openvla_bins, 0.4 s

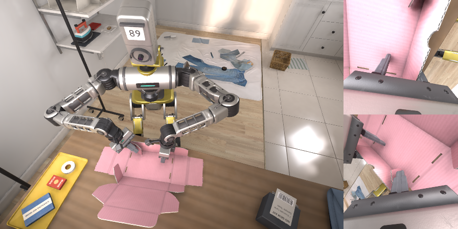R -180 178 896, 53 60 60, -66 73 -16, 0. L -40 209 919, -13 63 77, 14 -75 64, 53. Base. Camera 850, 0 -65 -76

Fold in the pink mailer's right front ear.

132 119 126 129 129 131 1 128 128 128 128 128 128 125 128 128 128
